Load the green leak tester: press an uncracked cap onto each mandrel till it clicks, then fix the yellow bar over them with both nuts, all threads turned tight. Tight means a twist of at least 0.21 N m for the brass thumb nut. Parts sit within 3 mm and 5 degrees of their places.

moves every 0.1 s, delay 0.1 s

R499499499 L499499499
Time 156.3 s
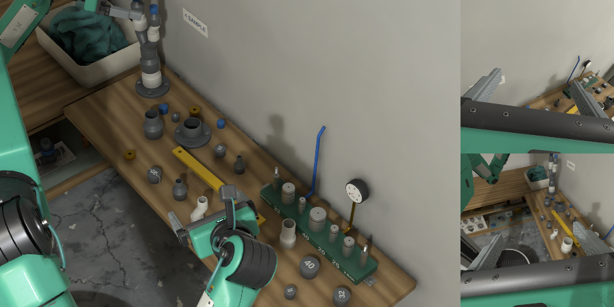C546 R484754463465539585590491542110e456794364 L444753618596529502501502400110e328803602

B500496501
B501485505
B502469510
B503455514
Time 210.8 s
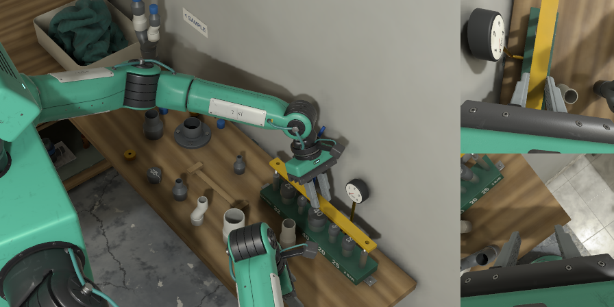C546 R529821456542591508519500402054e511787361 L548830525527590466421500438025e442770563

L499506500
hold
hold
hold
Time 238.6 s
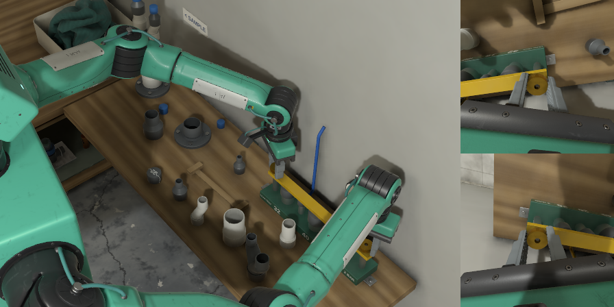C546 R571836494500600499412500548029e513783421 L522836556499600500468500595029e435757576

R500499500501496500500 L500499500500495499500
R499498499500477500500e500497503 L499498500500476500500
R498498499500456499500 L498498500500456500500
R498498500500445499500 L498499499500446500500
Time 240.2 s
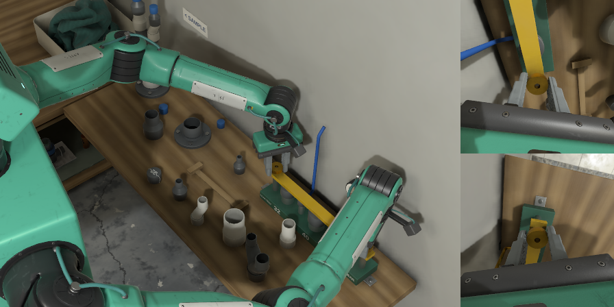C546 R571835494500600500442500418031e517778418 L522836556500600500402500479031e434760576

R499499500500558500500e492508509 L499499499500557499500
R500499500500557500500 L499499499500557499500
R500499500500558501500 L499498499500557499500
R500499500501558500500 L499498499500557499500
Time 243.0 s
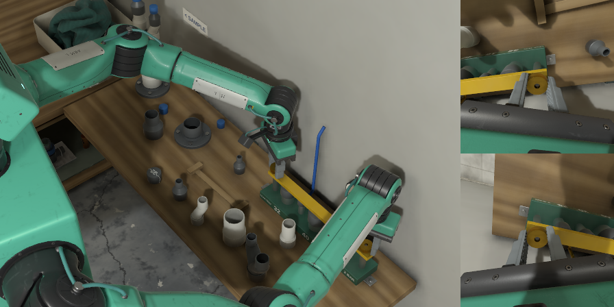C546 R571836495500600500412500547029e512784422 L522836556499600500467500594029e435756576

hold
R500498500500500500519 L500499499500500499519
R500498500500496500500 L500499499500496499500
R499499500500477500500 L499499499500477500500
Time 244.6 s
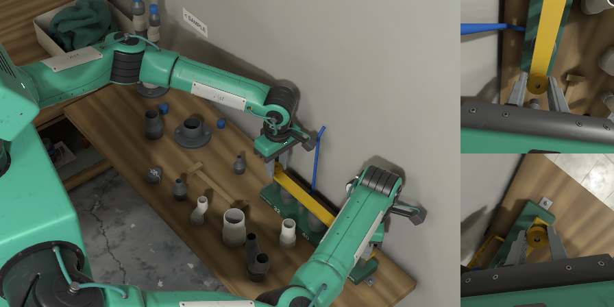C546 R571836495500600500479500402031e518776417 L522836556500600500419500441031e433761576

R499498500500558500500 L499498499500558499500
R499498500500559500500 L499498499500558499500
R499498501500558500500 L499498499501557500500
R499498500500557501500 L499498499501556499500
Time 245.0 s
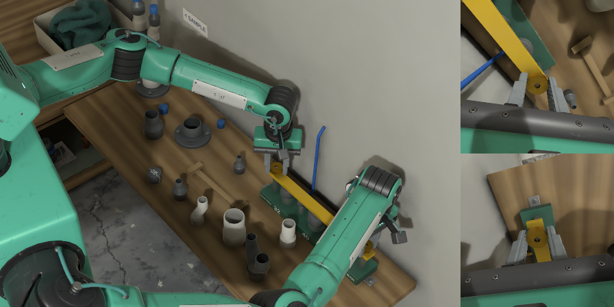C546 R571836495500600500414500449031e516780419 L522836556500600500402500521031e434759576

R499498500500558501500 L499498499500557499500
R500498500500559501500 L499498499500558500500
R500498500501551500517 L499498499500549499517
R500498500501512500500e497501507 L499498499500510500500
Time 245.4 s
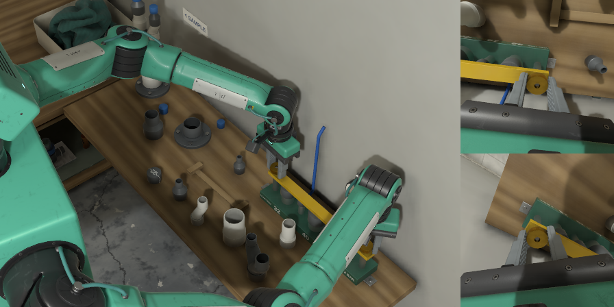C546 R571836495500600499404500528031e514782421 L523836556500600500448500586031e435757576

R499498500500470500500 L499498499500469500500
R499499500500448500500 L499499499500448500500
R499499499500444500500 L499499500500443500500
R499499499500444500500 L499499500500443500500
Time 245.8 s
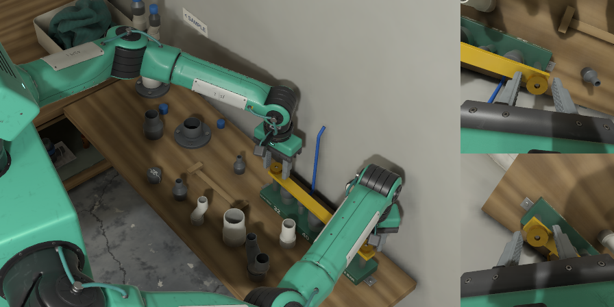C546 R571835495500600500401500486048e514781421 L522836556500600500417500556048e435758577

R499499499500443499500 L499499499500443500500
R499498499501442499500 L499499499499443500500
R498499499501444500500 L499499499499444500500
R499499499500443500500e502494503 L499499500500443501500
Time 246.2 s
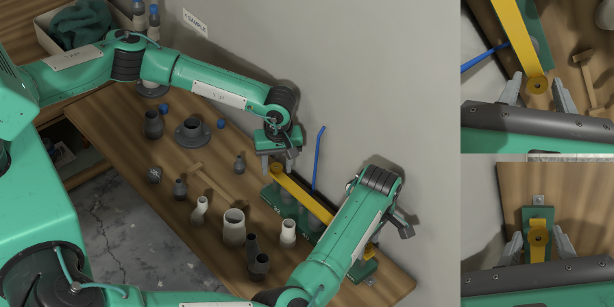C546 R571836495500600500444500417048e517778418 L522836556500600500403500477048e434760576

R499498500500451499460 L499499499500451500460
R499499499500489500460 L499499499500489500460
R499499499500531500460 L499499499500531500467
R499499500500553500500 L500499499500553500500
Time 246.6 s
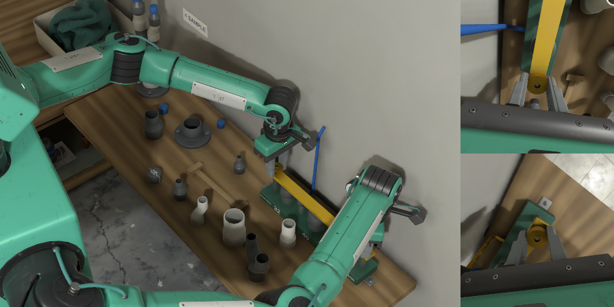C546 R571835495500600500479499402030e518777418 L522836556500600500419500442029e434761576

R499499500501558500500 L499499499500557499500
R499499501501557500500 L499499499500556499500
R499499501500558501500 L499499499501557499500
R499498501501558501500 L499499499501557499500
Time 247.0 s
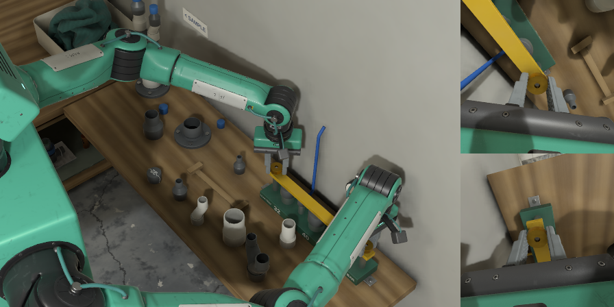C546 R571836495500600500414500449029e516779419 L522836556500600500402500521029e434759576

R499498501501558500500e492507510 L499499499500557499500
R500498501500557500500 L499499499500557499500
R500498501501553501500 L499499499500552499500
R500498501501535500500 L499498499500534499500
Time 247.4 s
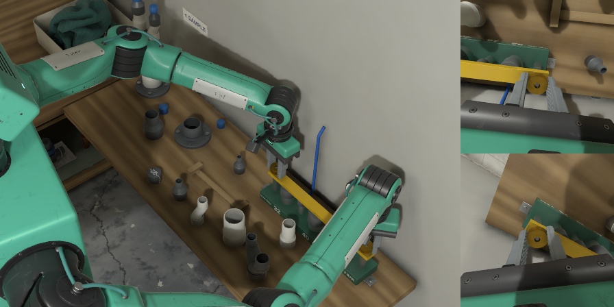C546 R571836495500600499404500528029e513782421 L522836556500600500449500586029e435757576

R500498500501514500500
hold
hold
R500498501501478500519 L499498499500477500519
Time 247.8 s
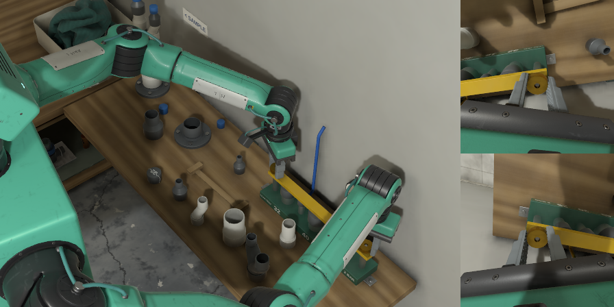C546 R571836495500600500412500547029e512783421 L522836556500600500467500595029e435756576

R500498501500455500500 L499498499500454500500
R500499500500444500500 L499499500500444500500
R499499499501443500500 L499500500499442500500
R498499498501444500500e504495498 L499499500500443500500
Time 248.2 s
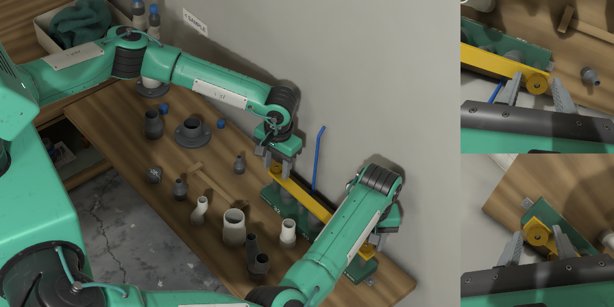C546 R571836495500600499401500486048e515781421 L522836556499600500417500556048e435757576

R499498499501444499500 L499499499500444500500
R499499499500443499500 L499498499500443500500
R499498499500443499500 L499499499500443500500
R499499499500444499500 L499499499500444500500
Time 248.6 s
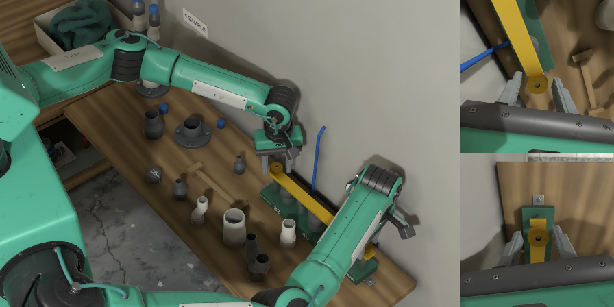C546 R571836495500600500443500418048e517778419 L522836556500600500403500477048e434760576

R499499499500451499460 L500499499500451500460
R499499499500489500460 L499499500500489500460
R499499499501531501460 L499499499500531500460
R499499500501553501490e493507509 L499499499500553499500
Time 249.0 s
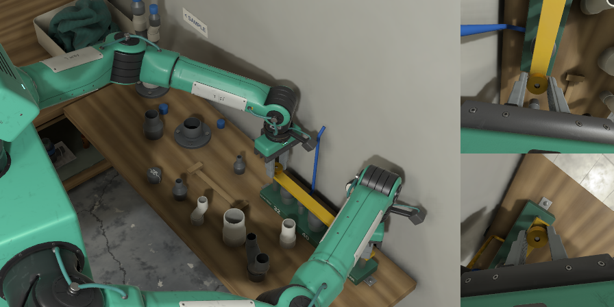C546 R571836495500600500479500402031e519776417 L522836556500600500419500441031e434761576

R499498500500558500490 L499499499500558499500
R499498501500559500490 L499499500501558499500
R499498501501559500500 L499499500501557499500
R499498501501558500500 L499499500500556499500
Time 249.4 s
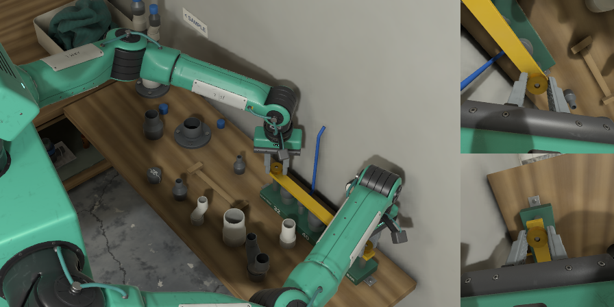C546 R571836495500600500414500449031e516779419 L522836556500600500402500521031e434759576

R499498500501557501500 L499499499500556499500
R500498500501558501500 L499499499500557499500
R500498500500551501517e493505512 L499499499500550499517
R500498501500511500500 L499499499500511500500
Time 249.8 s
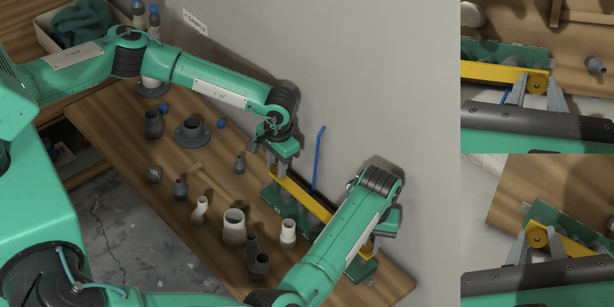C546 R571836495500600500404500528031e514782420 L522836556500600500448500586031e435757576

R499499500500469500500 L499498500500469500500
R499499499500448500500 L500498499500447500500
R499499499501444500500 L499499499500443500500
R499499499501443499500 L499499499500443500500
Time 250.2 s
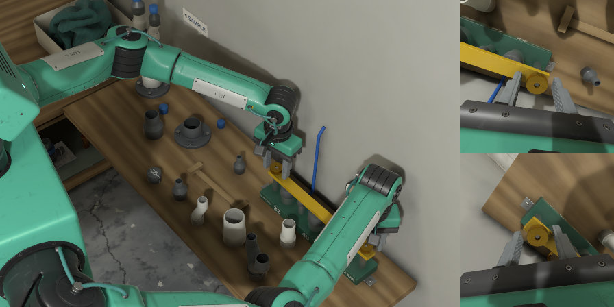C546 R571835495500600500401500487048e514781421 L522836556500600500418500557048e435757577

R499499498500443499500 L499499500500443500500
R498498499500444499500 L499499499500443500500
R498498499500444500500 L499499499500443500500
R499499499500443500500e502493503 L499499499500444500500
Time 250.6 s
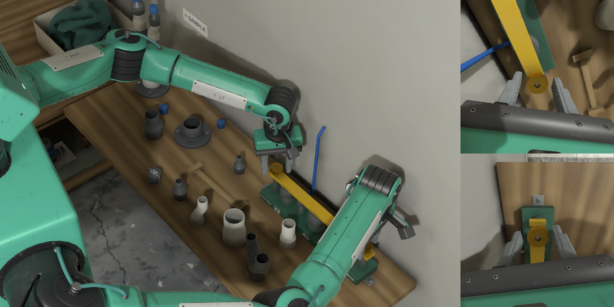C546 R571836495500600500444500417048e517778418 L522836556500600500403500476048e434760576

R499499500500451500460 L500498499499452500460
R498499500500490500460 L499499500500489500460
R499498499501532500460 L499499500500531500460
R499498500501552500490 L499499499500553499500
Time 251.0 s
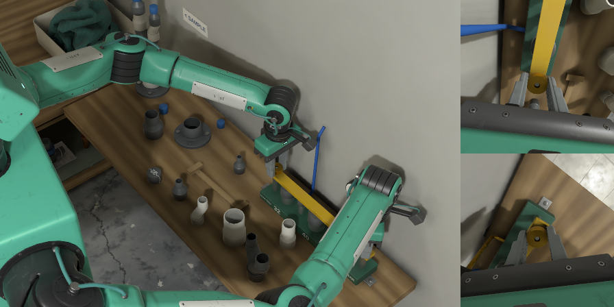C546 R571836495500600499478499402031e518776418 L522836556500600500419500442029e434761576

R499498500500557500490 L499499499501557499500
R499498500500558500490 L499499500501558499500
R499498500500557500500e493507510 L499499500500557499500
R499498500501556500500 L499499499500556499500
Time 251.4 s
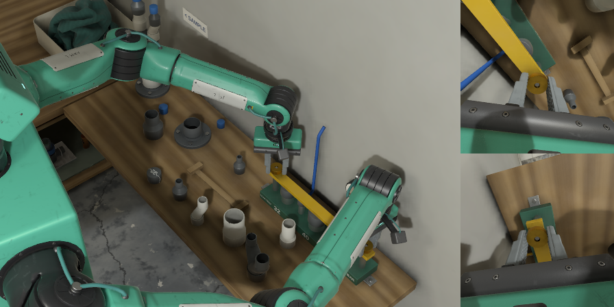C546 R571836495500600500414500450030e516779418 L522836556500600500402500520029e434759576

R500498500501557501500 L499499499501557499500
R500498500500558501500 L499499499501558499500
R500498500500553500500 L499499499500553499500
R500498500501534500500 L499499499500533499500
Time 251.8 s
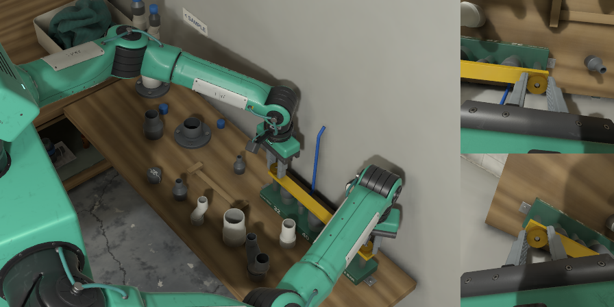C546 R571836495500600499405500530030e514782421 L522836556499600500449500586029e435757577

L499499499500512499500
hold
hold
R500498500500477500517 L499499499500477500519
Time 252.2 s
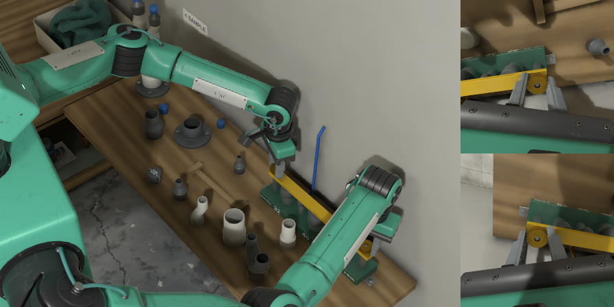C546 R571836495500600500412500548030e513783421 L522836556500600500467500594029e435756577

R500498500500453499500 L499499499499454500500
R499498499501443499500 L500499500499444500500
R499499499501443500500e504493500 L499499500500443500500
R499499499500444500500 L499498499500443500500
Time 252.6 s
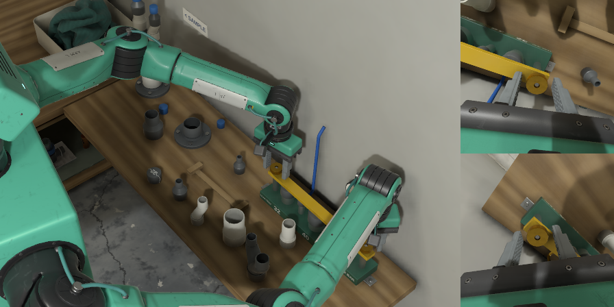C546 R571835495500600500401500486047e515781420 L522836556500600500417500556048e435758576

R498499500500444499500 L499499499500443500500
R499499499500444499500 L499499500500444500500
R499499498500444500500 L499499499500444500500
R499499498500444500500 L499499499500444500500
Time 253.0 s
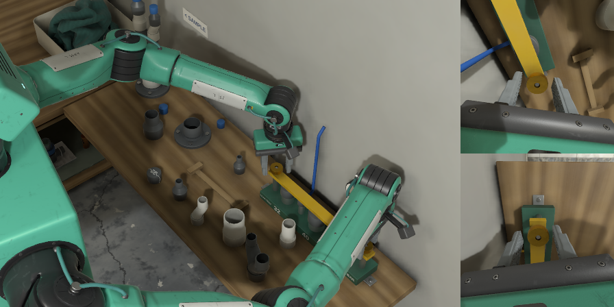C546 R571836495500600500443500418047e517778419 L522836556500600500403500477048e434760576

R499498499501450500460 L500498499500451500460
R499498500501489500460 L499498499500489500460
R499499499500532500461e495505507 L499499499500531500460
R498499500500553500500 L499499500500553500500
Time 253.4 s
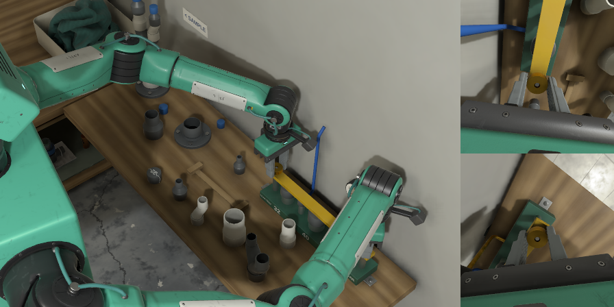C546 R571835495500600500478500402029e519776417 L522836556500600500419500442031e434761576

R498499501500557500500 L499499500500557499500
R498499501500557501500 L499499500500557499500
R499499501500558501500 L499499500501557499500
R499499501500558501500 L499499499501557499500
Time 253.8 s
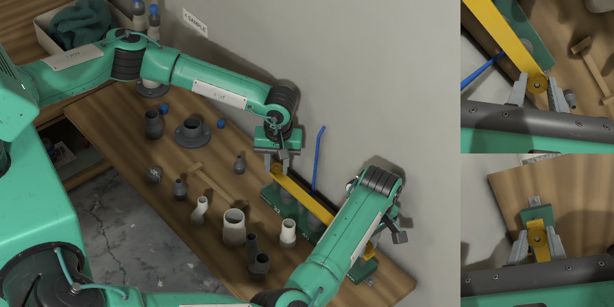C546 R571836494500600500414500448029e516779418 L522836556500600500402500520031e434759576

R499499501500558501500e492506511 L500499499500557499500
R499499501500558501500 L500499499500557500500
R500498501501551500519 L499499500500549499517
R500498501501512500500 L499499500500510499500
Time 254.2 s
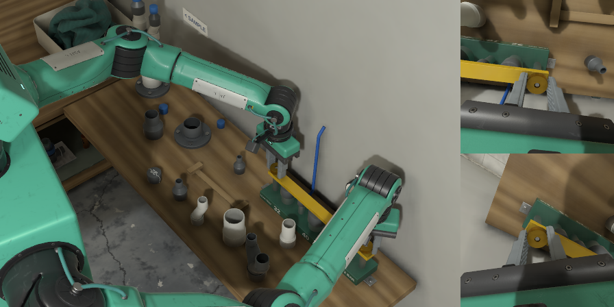C546 R571836494500600499404500528031e514782421 L522836556500600500449500586033e435757576

R499499500500470500500 L499499500500469500500
R499499499500448500500 L499499498500448501500
R499499498500443500500 L499499498500443501500
R499499498500443500500 L499499499500443500500
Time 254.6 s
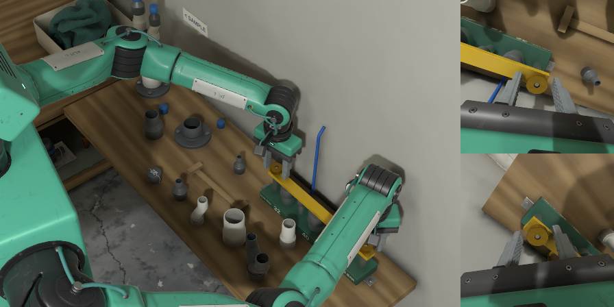C546 R571835495500600500401500487048e515781420 L522836556500600500418500557048e435758577

R499498500500443499500e503493502 L499499500500443500500
R498498500500443499500 L499499500500443500500
R498499499500444500500 L499499499500443500500
R499499498500443500500 L499499499500443500500
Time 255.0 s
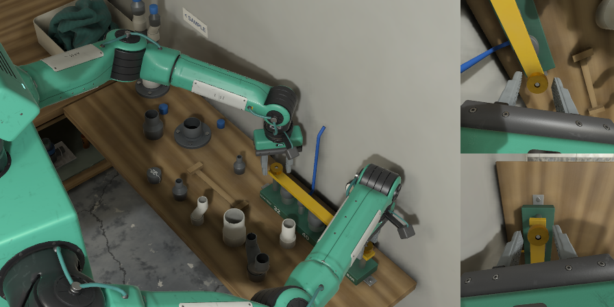C546 R571835495500600499444500417048e517778419 L522836556500600500403500477048e434759576

R499499499501451500460 L500498499499451500460
R499499499501490500460 L499498499500490500460
R499499499500532500465 L499499500500532500462
R499499500500552500500 L499499500500553500500
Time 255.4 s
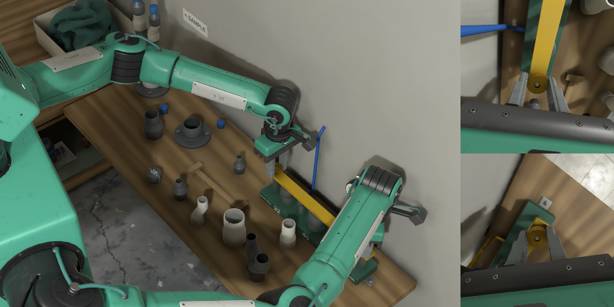C546 R571835495500600500479500402029e519776417 L523836556500600500419500442031e434761576

R499499500500557500500e493508509 L499499500500557499500
R499499501500558500500 L499499500501557499500
R499499501500558501500 L499499500501557499500
R499499501501557501500 L499499500500557499500
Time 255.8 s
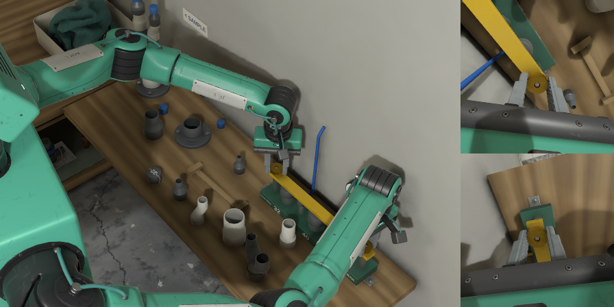C546 R571836494500600500414500449029e516779419 L522836556500600500402500521030e434759576

R499499501501557501500 L499499499500557500500
R500499501501558501500 L499499499500557500500
R500498501500554501500 L500499499500552499500
R500498501500535500500e494502511 L500499499500534499500
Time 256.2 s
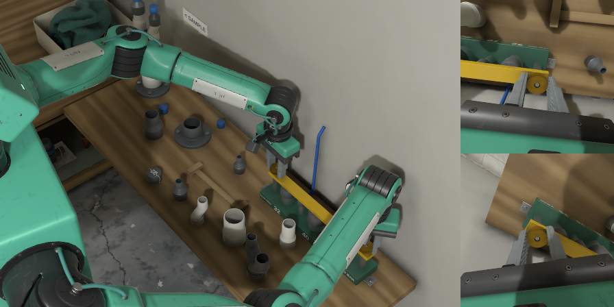C546 R571836495500600500404500529029e514782420 L522836556500600500449500586030e435757577

R500498501501513500500
L499499500500502500500
hold
R500498501501497500519 L499499499500496500518
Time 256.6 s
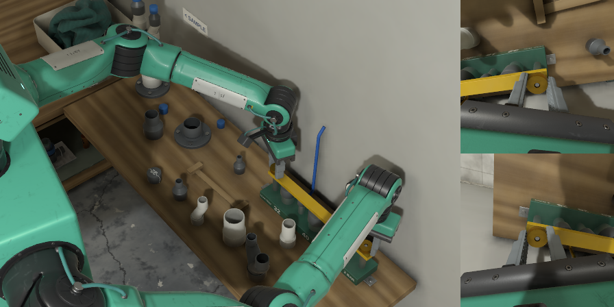C546 R571836495500600499412500548029e513783422 L522836556500600500467500594030e435756577

R500498501501477500500 L499499499500477500500
R500498501501456499500 L499499500500456500500
R499499499501446499500 L499499500500446500500
R499499498500444500500 L499499499500444500500
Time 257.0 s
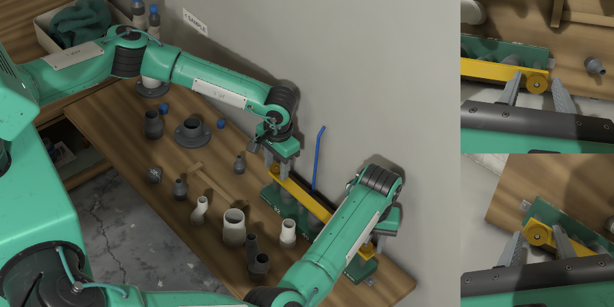C546 R571835495500600500400500507048e514782421 L522836556500600500431500572048e435757577

R499499498500443500500 L499498499499443500500
R499498499501443499500 L499499499499443500500
R499499499501443499500 L499499499500443501500
R499499499500443499500e503493503 L499499499500443501500
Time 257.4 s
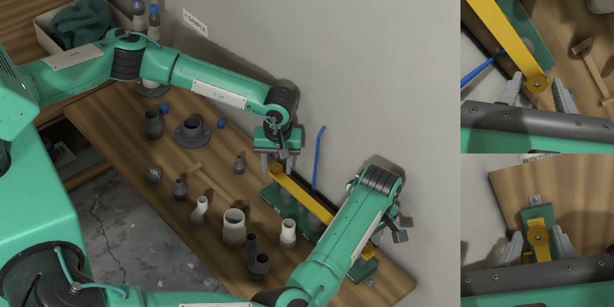C546 R571835495500600500428500431048e517778419 L522836556500600500400500497048e434759577

R499499500500444499500 L500499499500443500500
R498498500500452500460 L499499500500451500460
R499498499500490500460 L499499499500490500460
R499499499500531500460 L499499499500532499462
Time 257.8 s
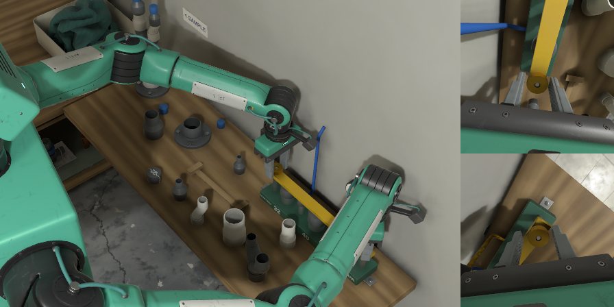C546 R571835495500600500491500400036e518776418 L522836556500600500427500432031e434761576

R499499500500552500469 L500499499500553499500
R499499501501557501500 L499499499500557500500
R499499501501559501500e493508509 L499499499501557499500
R499499501500558500500 L499499499501557499500
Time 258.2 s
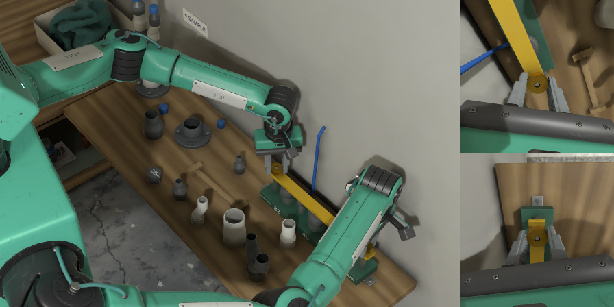C546 R571835494500600500427500432031e517777418 L522836556500600500400500500031e434759576

R499499501500558500500 L499499499500557499500
R499499501500558500500 L499499499500556500500
R499499501501558501500 L499499499500557500500
R500499501501550501517 L499499499500549499517
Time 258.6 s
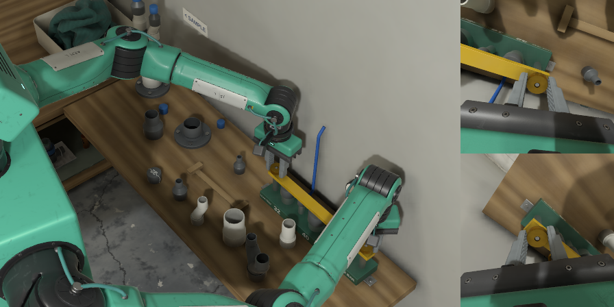C546 R571835494500600499400500509031e515781420 L522836556500600500432500574031e435757576

R500499501501512500500 L499499499500511500500
R499499500500469500500e501495503 L499499500500469500500
R499499499500448500500 L499499500500447500500
R499499499500444500500 L499498499500443500500
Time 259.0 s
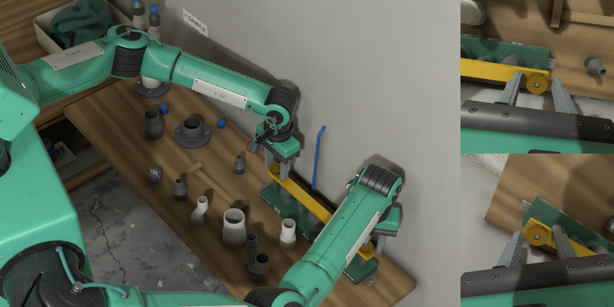C546 R571835495500600500400500507048e514782421 L522836556500600500431500572048e435757577

R499499498500444499500 L499498499500444500500
R499498499501444499500 L499499499500444500500
R499498499501443500500 L499499500499442500500
R499499499500444500500 L499499500499443500500
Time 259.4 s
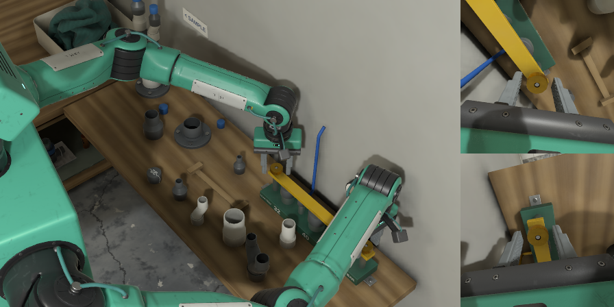C546 R571835495500600500428500431048e517778419 L522836556500600500400500497048e434759576

R499499499500443499500 L499499500500444501500e503502497
R499498500501451499460 L500499499500452501460
R499499499500490500460 L500498499500490500460
R499499499500531500460e495505508 L499499499500531499467
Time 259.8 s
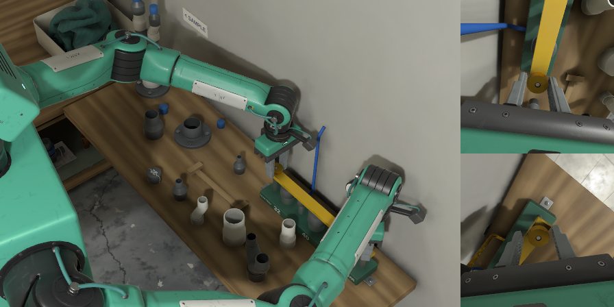C546 R571835495500600500491500400036e519775417 L522836556499600500426499433031e434760576

R499499501500552500469 L500499499501552499500
R499499501501558500500 L499498499501557499500
R499499501501559500500 L499498499500557499500
R499499501501558501500 L499498499500557499500
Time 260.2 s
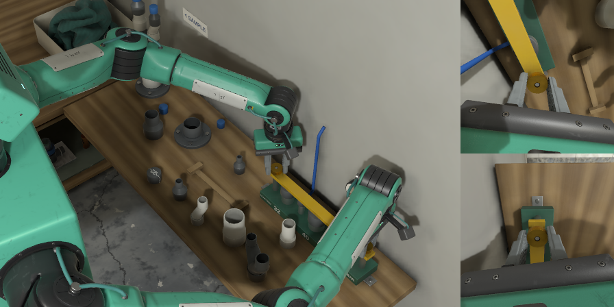C546 R571835494500600500427500432031e517778418 L522836556500600500400500499031e435758576

R499499501501558501500 L499498499500558499500
R499499501500558500500 L499498499500557499500
R500499501500558500500e492505512 L499498499500557499500
R500498501501555500500 L499498499500553499500
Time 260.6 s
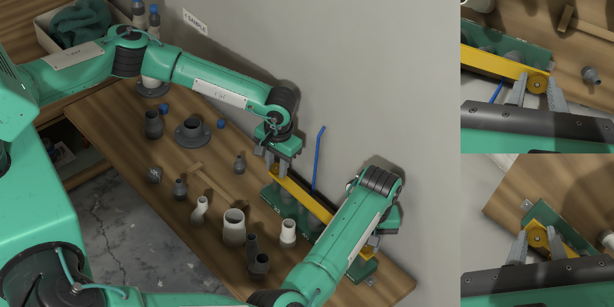C546 R571836494500600499400500508031e515781420 L522836556500600500432500574031e435757577

R500498501501535500500 L499498499500534500500
R500498501501514500500 L499498499500513500500
hold
hold
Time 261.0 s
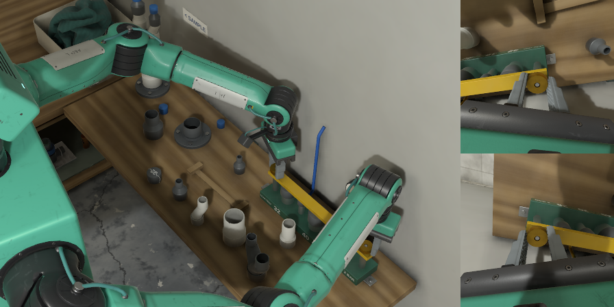C546 R571836495500600500412500548030e513783421 L522836556500600500468500595031e435756577

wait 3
R499497500 L499497499
hold
hold
R499497500500477500519 L499497499500476500517
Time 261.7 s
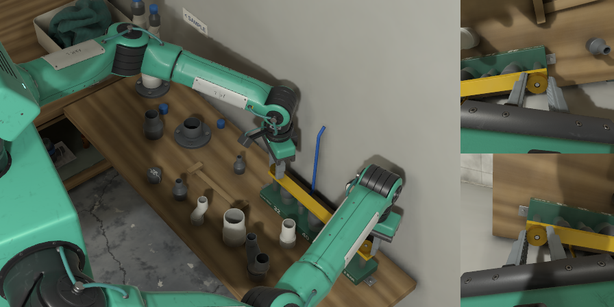C546 R571836495500600500412500548029e513783421 L523836556500600500468500595031e435756577

R499497500500453499500 L499497499500453500500
R499498499500444499500 L499497499499444500500
R499500498500444500500 L498500499499444500500
R499500498500444500500e504493501 L499500499500444501500
